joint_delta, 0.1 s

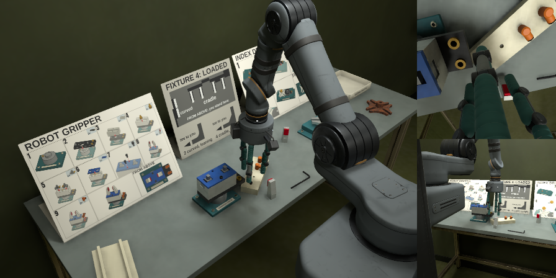R joints 13 -1 41 123 -4 18 -48, 518 -103 80, 0 0 -100, 50 -87 0, 55. Torso joints 871. Base. Camera -95 592 884, 61 -52 -59, -65 -76 -1

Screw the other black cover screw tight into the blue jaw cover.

R499501503502501490504500
